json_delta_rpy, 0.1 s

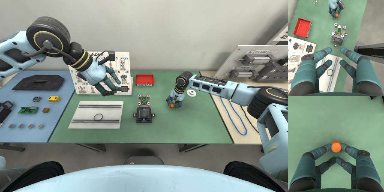R 480 -202 27, -8 5 -100, 51 86 0, 15, tips 19 -15 129, 19 16 131, -19 5 126, -19 -5 126. L 389 118 311, 11 -41 -91, -97 -26 0, 19, tips 19 17 131, 19 -18 131, -19 -17 131, -19 17 131. Base. Head 0 54. Camera 127 0 616, 58 0 -81, 0 -100 0

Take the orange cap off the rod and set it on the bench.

{"right": {"position": {"x": -0.1, "y": 0.0, "z": -1.4}, "grip": 0.01, "thumb": {"thumb_x": 0.0, "thumb_y": -11.5, "thumb_z": 8.5}, "index": {"index_x": 0.0, "index_y": 16.0, "index_z": 18.5}, "middle": {"middle_x": 0.0, "middle_y": 11.5, "middle_z": 13.0}, "ring": {"ring_x": 0.0, "ring_y": -11.5, "ring_z": 13.0}}}
